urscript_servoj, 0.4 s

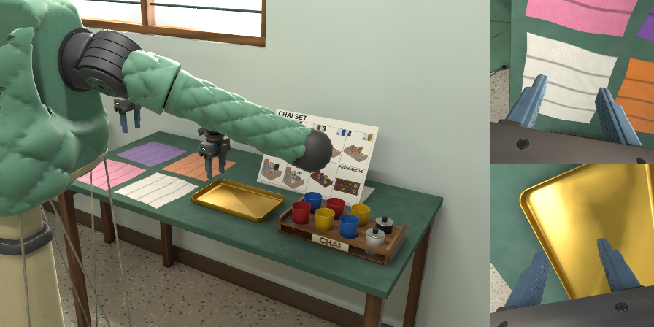R joints 45 57 -70 125 59 -88 -13, 562 -241 899, 0 0 -100, 98 -22 0, 55. L joints 75 47 -93 129 73 -86 -14, 560 125 1010, 0 0 -100, 99 -11 0, 55. Torso joints 823. Base. Camera -855 -1087 1626, 82 42 -39, 46 -89 1
servoj([0.7821, 0.9898, -1.2252, 2.1786, 1.0351, -1.5286, -0.2278]) # right
rq_move(128) # right
servoj([1.3089, 0.8255, -1.6173, 2.2492, 1.2775, -1.4943, -0.2386]) # left
rq_move(128) # left
set_torso([0.823])
set_base([0.000, 0.000, 0.0000])

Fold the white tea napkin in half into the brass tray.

servoj([0.7660, 0.8314, -1.2756, 2.1553, 0.9541, -1.5824, -0.1539]) # right
servoj([1.2056, 0.7878, -1.6735, 2.1753, 1.1420, -1.4246, -0.2596]) # left
set_base([0.000, 0.000, 0.0003])
